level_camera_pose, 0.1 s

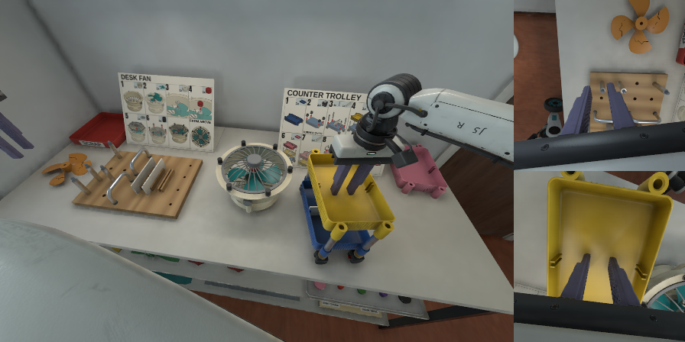R 228 418 312, 0 100 0, -100 0 -3, 32. L -655 363 409, 0 100 0, -3 0 100, 28. Base. Head 23 48. Camera 599, 0 74 67, 100 0 0
R557604328500600500400500497032 L336591352500600500497500600028 B500500500 E500500

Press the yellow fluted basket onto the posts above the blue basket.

R557608328500600500400500497032 L336591353500600500497500600028
